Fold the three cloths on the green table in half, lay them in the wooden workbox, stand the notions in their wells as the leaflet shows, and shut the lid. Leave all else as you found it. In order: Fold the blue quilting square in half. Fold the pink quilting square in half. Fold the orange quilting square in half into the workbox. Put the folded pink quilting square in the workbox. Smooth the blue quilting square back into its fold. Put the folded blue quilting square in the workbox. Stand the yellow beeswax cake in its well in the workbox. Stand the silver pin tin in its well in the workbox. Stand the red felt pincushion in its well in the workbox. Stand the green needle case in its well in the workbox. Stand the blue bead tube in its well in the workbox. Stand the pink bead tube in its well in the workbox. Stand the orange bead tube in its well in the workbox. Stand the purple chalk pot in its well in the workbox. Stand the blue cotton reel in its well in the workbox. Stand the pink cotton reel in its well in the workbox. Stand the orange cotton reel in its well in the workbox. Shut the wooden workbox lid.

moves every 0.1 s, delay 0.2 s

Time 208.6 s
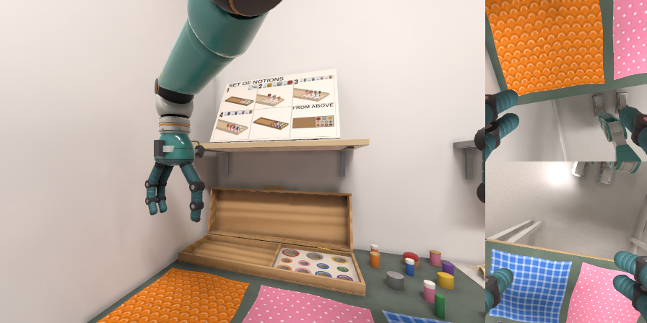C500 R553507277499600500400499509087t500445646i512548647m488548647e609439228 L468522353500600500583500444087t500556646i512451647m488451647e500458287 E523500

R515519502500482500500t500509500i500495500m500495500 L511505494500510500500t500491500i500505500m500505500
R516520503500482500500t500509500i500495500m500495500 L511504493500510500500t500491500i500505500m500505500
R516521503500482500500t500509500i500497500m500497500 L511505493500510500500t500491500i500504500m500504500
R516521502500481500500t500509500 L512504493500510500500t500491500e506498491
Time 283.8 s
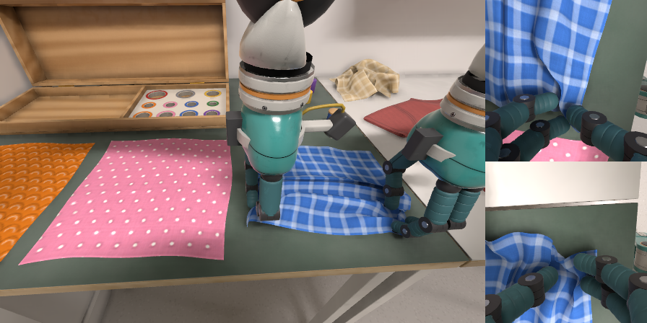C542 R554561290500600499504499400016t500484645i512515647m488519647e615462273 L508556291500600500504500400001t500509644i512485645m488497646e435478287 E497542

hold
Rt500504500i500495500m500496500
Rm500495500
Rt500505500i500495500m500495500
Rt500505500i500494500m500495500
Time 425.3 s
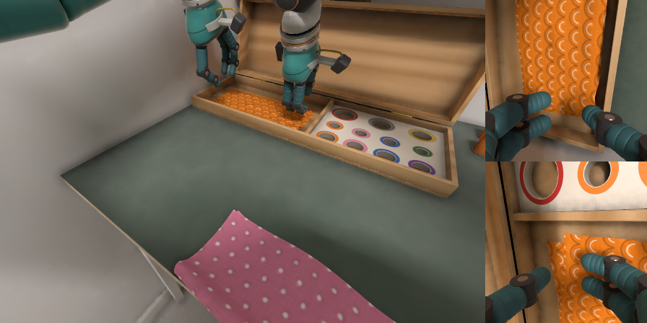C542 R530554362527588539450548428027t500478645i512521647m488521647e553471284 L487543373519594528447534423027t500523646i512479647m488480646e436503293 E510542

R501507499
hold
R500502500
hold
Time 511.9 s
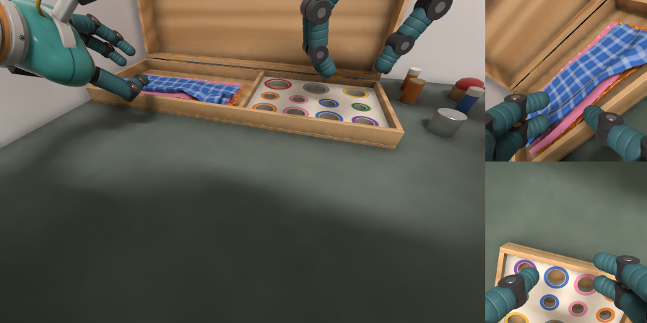C542 R531517310500600500400500498048t500467646i512532647m488532647e598477282 L459526335526546585558563448029t500524645i512477647m488477647e435543225 E510542

E395463
E396463
E416470
hold
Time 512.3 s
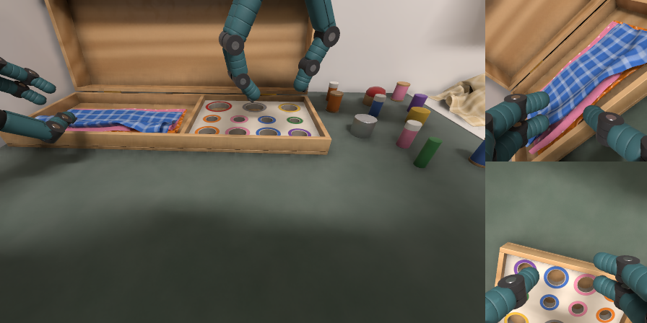C538 R506517314500600500403500474048t500467646i512532647m488532647e577478302 L430527322505546589569563464029t500524645i512477647m488477647e432543210 E493536

hold
hold
hold
hold
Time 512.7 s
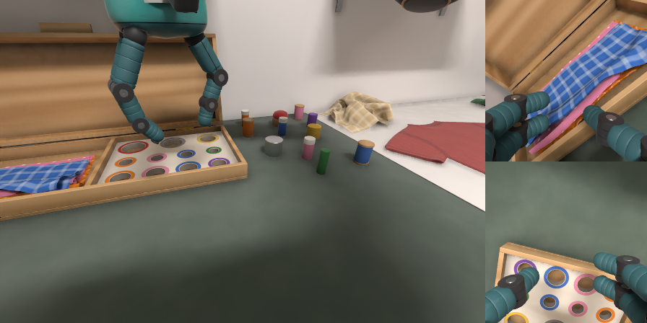C530 R480519313500600500418500443048t500467646i512532647m488532647e551480327 L406529295475546585577563489029t500524645i512477647m488477647e446545190 E477530

hold
hold
R507501504
R514501509e517489503
R518502512e523482505
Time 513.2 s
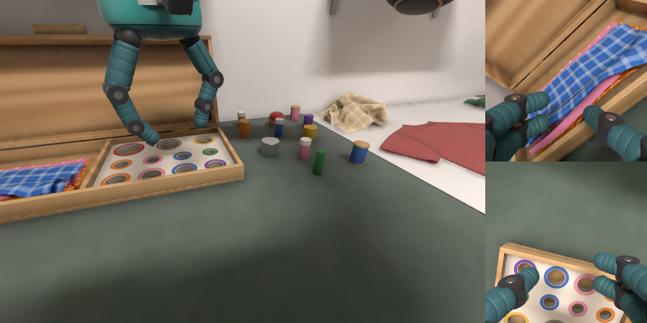C529 R479522314500600500418500442048t500467646i512532647m488532647e550483328 L405532295474546585577563490029t500524645i512477647m488477647e446549190 E476530

R519501513e524481504
R521502514e525489501
R523501516500499500500
R526503517
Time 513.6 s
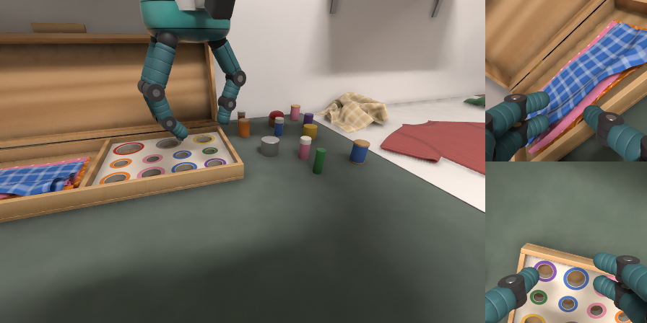C529 R487523319500600500418500442048t500467646i512532647m488532647e559477330 L405531295474546585577563490029t500524645i512477647m488477647e446549190 E476530

R527503518
R528503520
R530503521
R532503522
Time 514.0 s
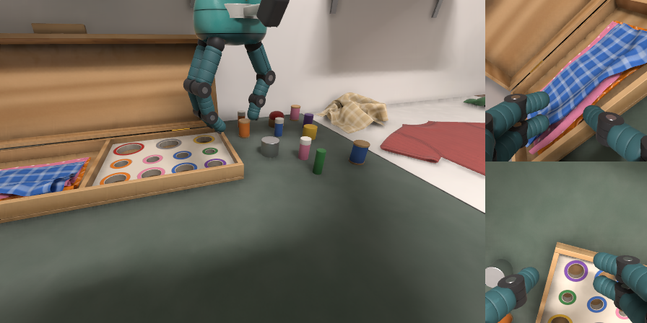C529 R498524327500600500419500441048t500467646i512532647m488532647e571475328 L405532295474546585577563490029t500524645i512477647m488477647e446549190 E476530

R532503522499499500500
R531503523
R530504524
R528506526
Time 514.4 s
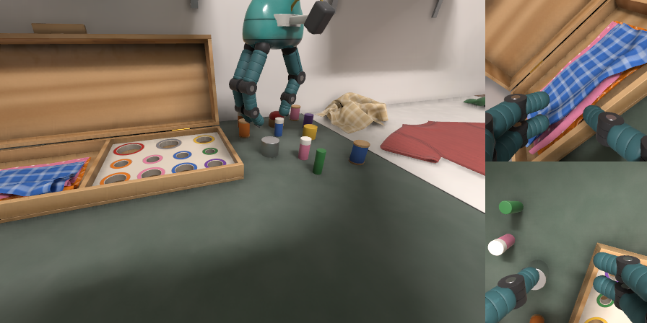C529 R512525336500600500419500441048t500467646i512532647m488532647e584473325 L406532295474546585577563490029t500524645i512477647m488477647e446549190 E476530

R525507528
R523507529
R523507529500499500500
R521507528
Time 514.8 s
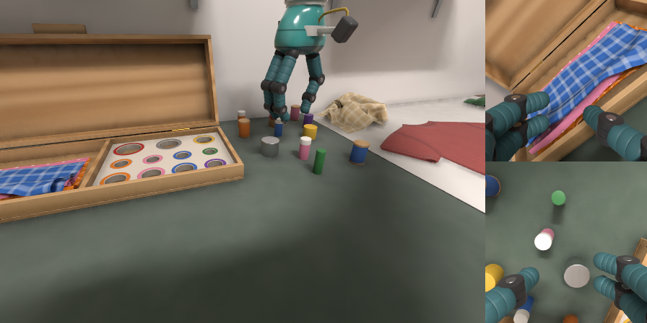C529 R523528348500600499419499441048t500467646i512532647m488532647e592472322 L405532295474546585577563490029t500524645i512477647m488477647e446549190 E476530

R520506526
R519506524
R518505523
R516505520
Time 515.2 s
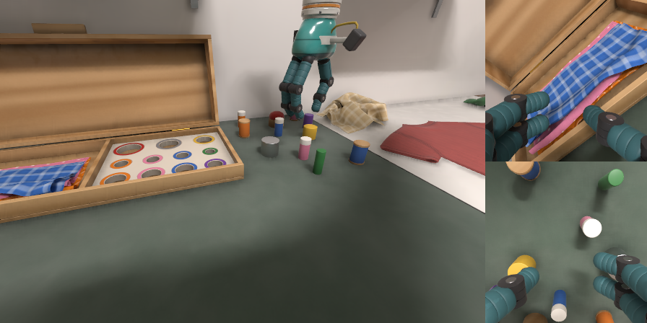C529 R532531360500600499420499440048t500467646i512532647m488532647e595472320 L405532295474546585577563490029t500524645i512477647m488477647e446549190 E476530

R514504518501499499500
R513504516
R511503514
R507502508
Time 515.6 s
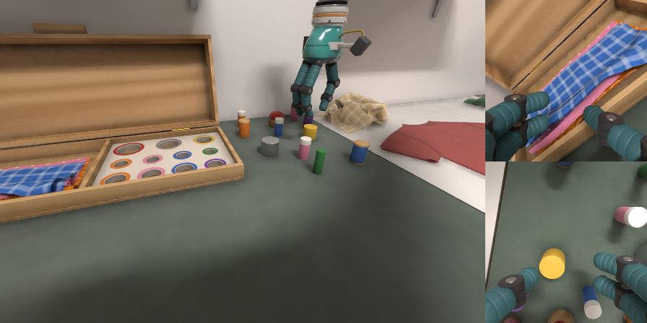C529 R539533368500600500420500439048t500467646i512532647m488532647e596472320 L405532295474546585577563490029t500524645i512477647m488477647e446549190 E476530

R502501503
hold
hold
hold
hold
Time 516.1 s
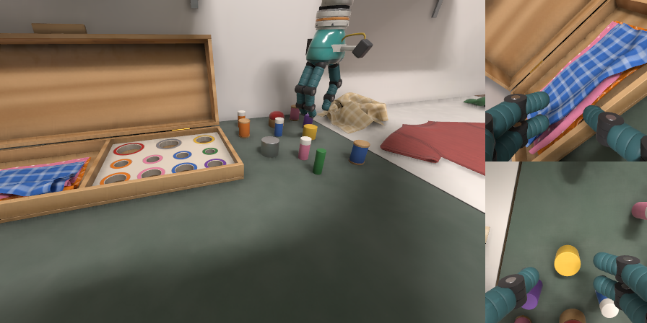C529 R541534371500600500421500439048t500467646i512532647m488532647e596473320 L405532295474546585577563490029t500524645i512477647m488477647e446549190 E476530

R499500500
hold
R499500500
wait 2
R500502501
R499504502
R499507503
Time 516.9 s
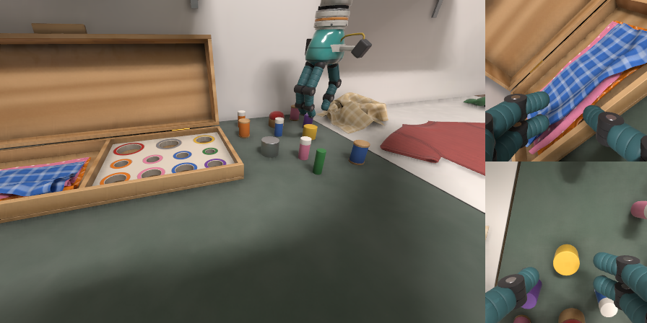C529 R541534371500600500420500439048t500467646i512532647m488532647e595473320 L405532295474546585577563490029t500524645i512477647m488477647e446549190 E476530

R498508503
R498509503
R499509503
R499510503
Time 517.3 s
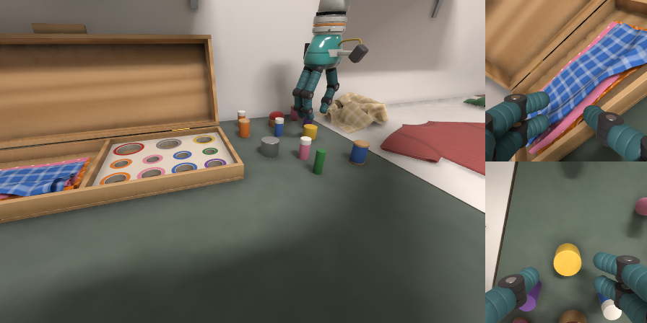C529 R541536372500600500420500439048t500467646i512532647m488532647e594474320 L406532295474546585577563490029t500524645i512477647m488477647e446549190 E476530

R499510502
R499511501
R500510500
R500510500
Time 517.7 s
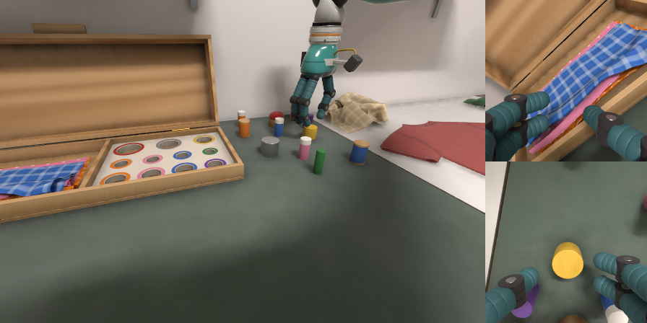C529 R540540373500600500420500439048t500467646i512532647m488532647e593476321 L405532295474546585577563490029t500524645i512477647m488477647e446549190 E476530

R500510500
R500508500
R500505500
R500503500
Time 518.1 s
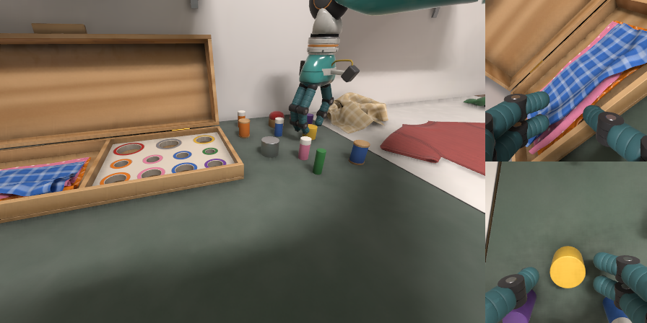C529 R540545373500600500420500439048t500467646i512532647m488532647e592478321 L405532295474546585577563490029t500524645i512477647m488477647e446549190 E476530

hold
hold
hold
R501499499t500505500i500495500m500495500
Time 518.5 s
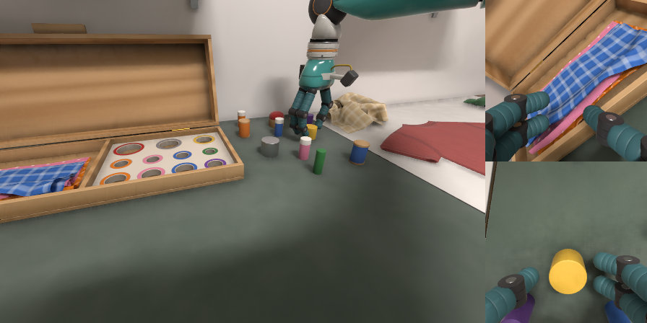C529 R540546373500600500420500439048t500467646i512532647m488532647e592479321 L405532295474546585577563490029t500524645i512477647m488477647e446549190 E476530

R501498499
R501498499t500505500i500495500m500495500
Rt500505500i500495500m500495500
Rt500505500i500495500m500495500
Rt500505500i500495500m500495500
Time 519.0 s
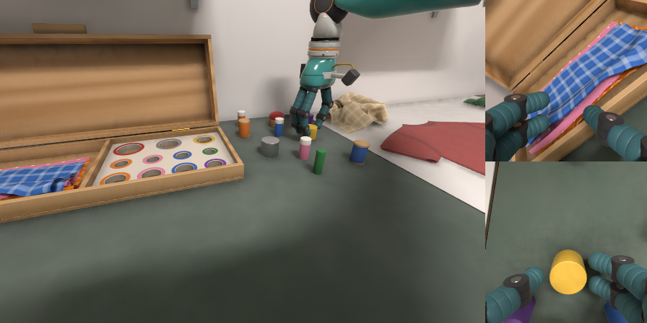C529 R540545373500600500420500439038t500472646i512527647m488527647e593479321 L405532295474546585577563490029t500524645i512477647m488477647e446549190 E476530

Rt500505500i500495500m500495500
Rt500505500i500495500m500495500
Rt500501500i500495500m500499500
Rt500502499i500499499m500498499
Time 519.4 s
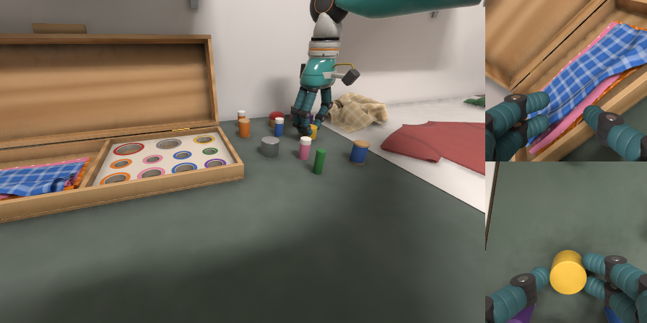C529 R540545373500600500420500439026t500478646i512521647m488522647e593479321 L405532295474546585577563490029t500524645i512477647m488477647e446549190 E476530

Rt500506498i500497498m500496498
Rt500507498m500495499
Rt500505498i500497499m500496499
hold
hold
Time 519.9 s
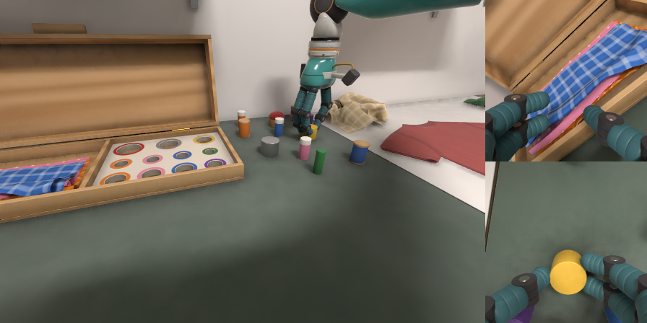C529 R540545373500600500420500439025t500479645i512521646m488521647e593479320 L405532295474546585577563490029t500524645i512477647m488477647e446549190 E476530

hold
Rt500505499
Rm500495499
hold
Ri500496499
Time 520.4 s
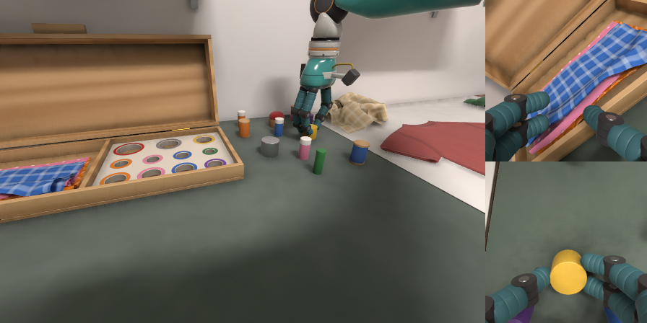C529 R540545373500600500420500439025t500479645i512521646m488521647e593479321 L406532295474546585577563490029t500524645i512477647m488477647e446549190 E476530

R500499500
R500494500t500506498
R500488500
R500484500
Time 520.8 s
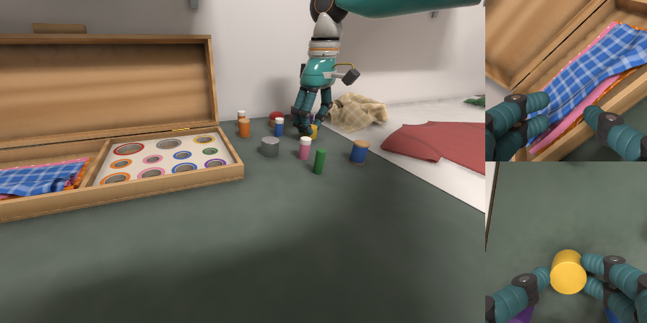C529 R540545373500600500420500439025t500479645i512520646m488521647e593479321 L405532295474546585577563490029t500524645i512477647m488477647e446549190 E476530

R500483499m500495498
R498483496
R495484492499499500500m500494498
R492486488499498500500i500495499
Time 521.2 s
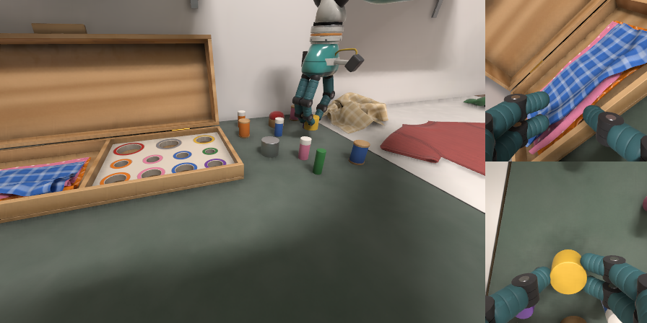C529 R540538373500600500420501439025t500479645i512520646m488521647e593476321 L405532295474546585577563490029t500524645i512477647m488477647e446549190 E476530

R490488484500497500500
R486492482
R482495481500498500500
R478498481500497500500
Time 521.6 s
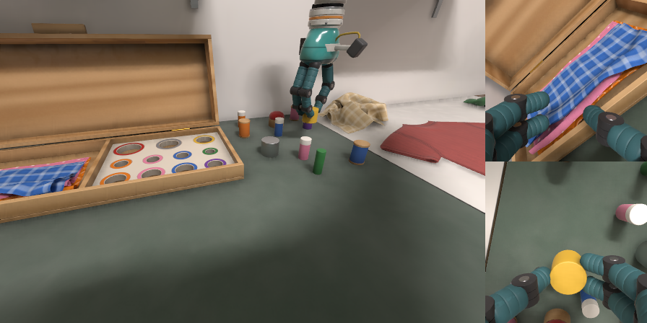C529 R537533367500600500422500437025t500479645i512520646m488521646e595474320 L406532295474546585577563490029t500524645i512477647m488477647e446549190 E476530

R477499482
R477500482499498500500e491501504
R476501481499498501500e489501505
R475500480500498501500
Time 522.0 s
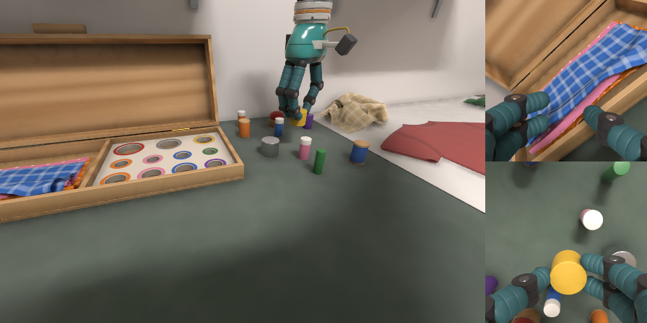C529 R527532359500600500424501435025t500479645i512520646m488521646e592474321 L405532295474546585577563490029t500524645i512477647m488477647e446549190 E476530

R474500479500497500500
R473501481500497500500
R471502484500497500500
R470502487500497500500
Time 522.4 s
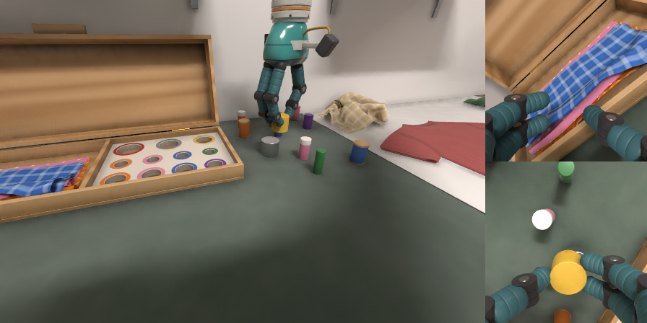C529 R517532350500600500427500432025t500479645i512520646m488521646e587476323 L405532295474546585577563490029t500524645i512477647m488477647e446549190 E476530

R469503489500497500500
R470504491500497500500
R470503492500497500500
R472503495
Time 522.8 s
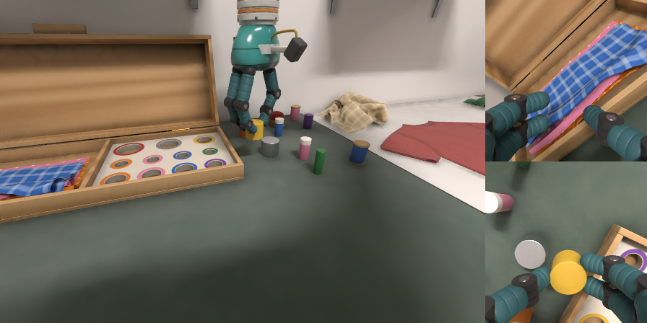C529 R504533345500600500430500429025t500479645i512520646m488521646e577479326 L406532295474546585577563490029t500524645i512477647m488477647e446549190 E476530

R473503499500498500500
R475504506
R476504512
R479505515
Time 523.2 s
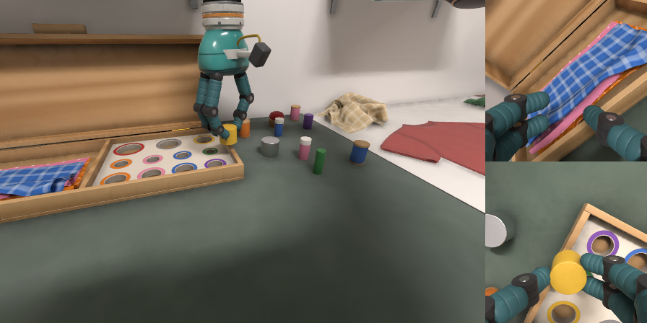C529 R492535343500600500432500426025t500479645i512520646m488521646e566481328 L406532295474546585577563490029t500524645i512477647m488477647e446549190 E476530

R482505516
R487504518
R490504519
R492504518
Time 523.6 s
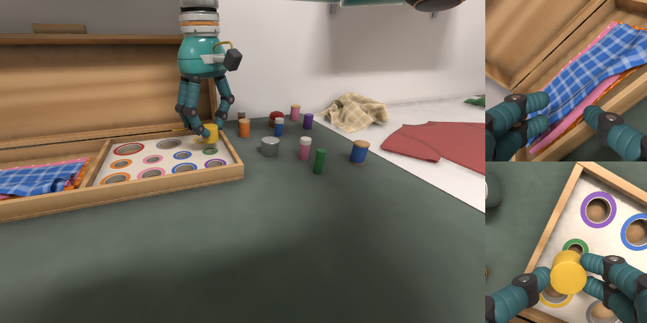C529 R483537350500600499432500426025t500479645i512520646m488521646e555482328 L406532295474546585577563490029t500524645i512477647m488477647e446549190 E476530

R493504516
R493503514
R494503513
R496502508
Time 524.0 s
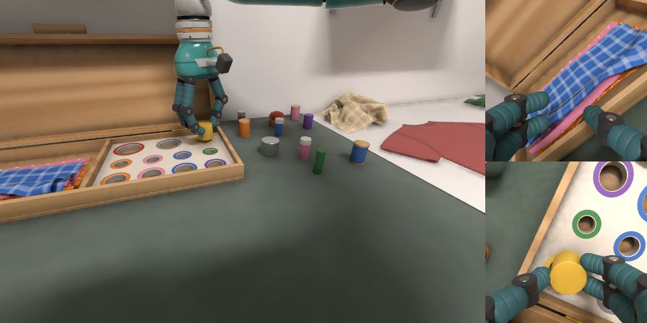C529 R480539357500600500432500426025t500479645i512520646m488521646e549482328 L406532295474546585577563490029t500524645i512477647m488477647e446549190 E476530

hold
hold
hold
R501501500
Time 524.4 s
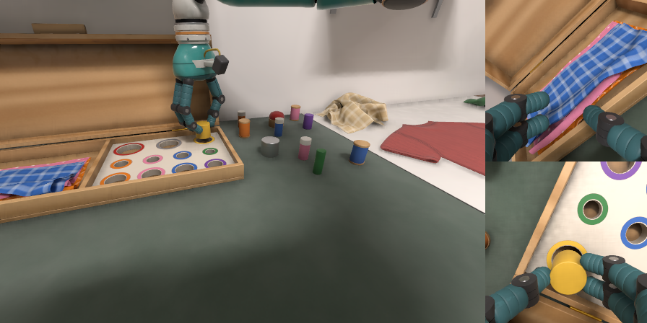C529 R478539360500600500432500426025t500479645i512520646m488521646e545481328 L406532295474546585577563490029t500524645i512477647m488477647e446549190 E476530

R501502500
R500503500
R500504500
R500505500
R500505500
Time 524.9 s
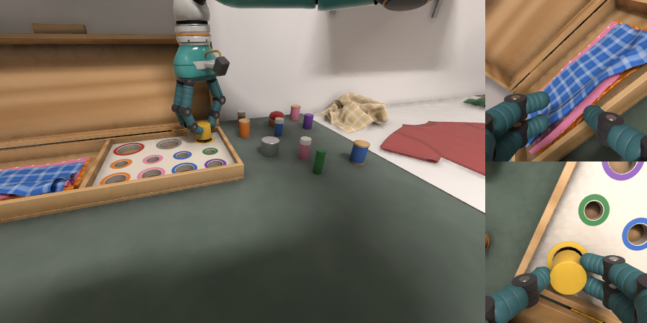C529 R479540360500600500432500426025t500479645i512520646m488521646e546482328 L406532295474546585577563490029t500524645i512477647m488477647e446549190 E476530

R500505500
R500505500
R500504500
R500504500
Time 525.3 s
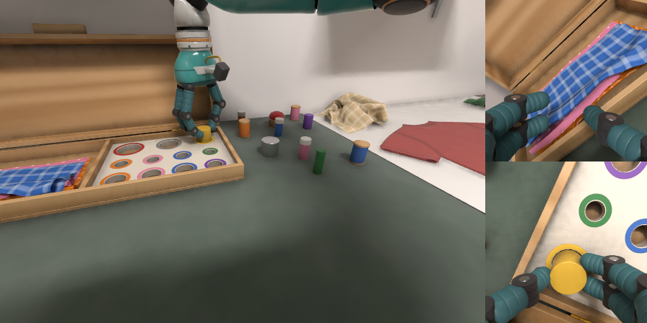C529 R479542360500600500432500426025t500479645i512520646m488521646e546483328 L405532295474546585577563490029t500524645i512477647m488477647e446549190 E476530

R500503500
R500503500
hold
hold
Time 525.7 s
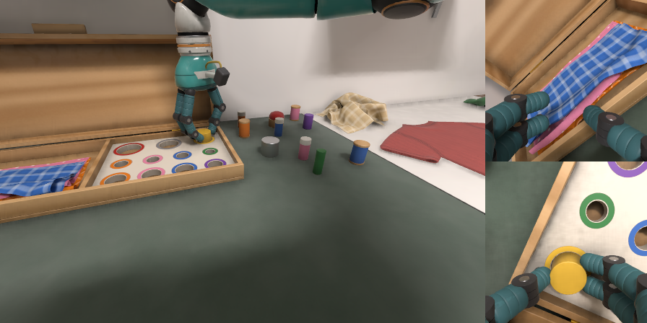C529 R479544360500600500432500426025t500479645i512520646m488521646e545484327 L405532295474546585577563490029t500524645i512477647m488477647e446549190 E476530

hold
Rt500503499i500498499m500497499
Rt500501500i500499500m500499500
Rt500499500i500502500m500502500
Rt500497500i500503500m500503500
Ri500503500m500503500
hold
Rt500499500
Rt500499500i500501500
hold
Rt500499500
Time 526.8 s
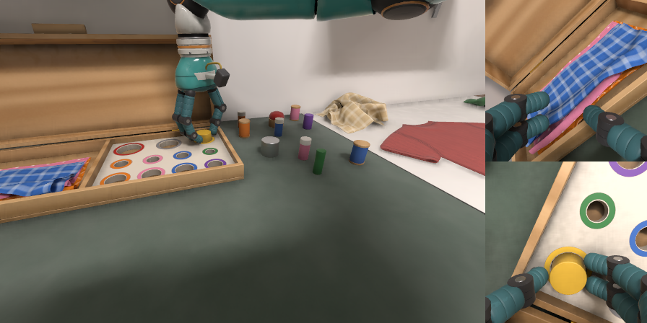C529 R479544360500600500432500426033t500475645i512524646m488524647e545484327 L406532295474546585577563490029t500524645i512477647m488477647e446549190 E476530

R500498500
R500495500
R500492500e501493502
R500490500e501492502
R501489499
R504490498
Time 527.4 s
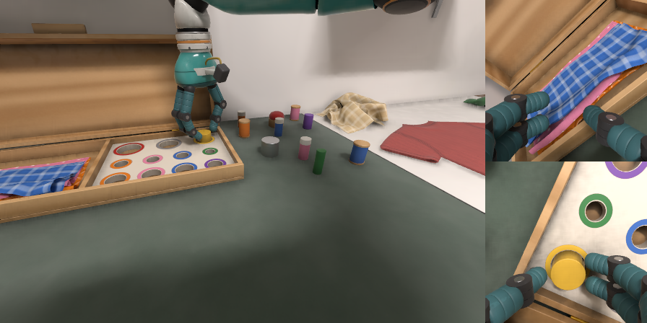C529 R479542360500600500432500426033t500474646i512524647m488524647e546483328 L406532295474546585577563490029t500524645i512477647m488477647e446549190 E476530

R510493497500501500500
R517495496500502500500
R523498494
R528499493500502500500
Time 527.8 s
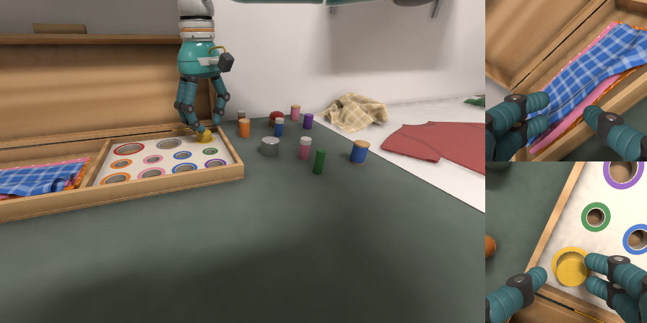C529 R482538359500600500432500427033t500474645i512524647m488524647e549481328 L406532295474546585577563490029t500524645i512477647m488477647e446549190 E476530

R530498493
R531497494499502500500
R530497494499502500500
R530496494500503500500
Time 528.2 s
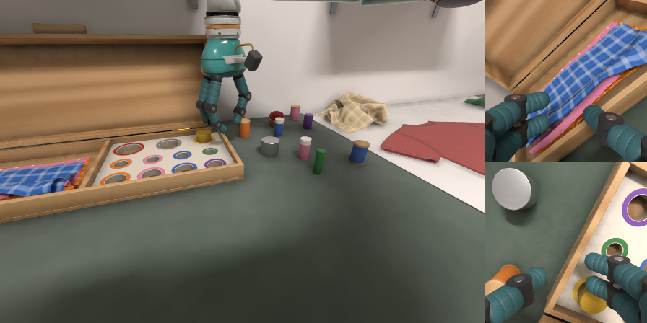C529 R493537356500600501430500429033t500474645i512524647m488524647e561481329 L405532295474546585577563490029t500524645i512477647m488477647e446549190 E476530

R529495495500503500500
R527495496
R523495497499501500500
R519497497499502500500
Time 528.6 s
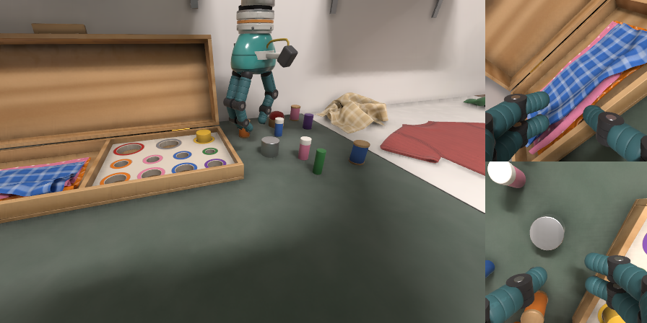C529 R506535354500600501427500432033t500474645i512524647m488524647e574480327 L406532295474546585577563490029t500524645i512477647m488477647e446549190 E476530

R513498498
hold
hold
hold
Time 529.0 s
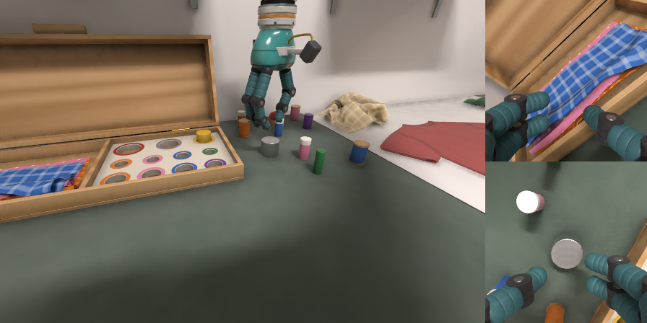C529 R513534353500600500426500433033t500474645i512524647m488524647e582478325 L405532295474546585577563490029t500524645i512477647m488477647e446549190 E476530

R500502499t500492500i500508500m500508500
R501504499
R502506499
R502507499
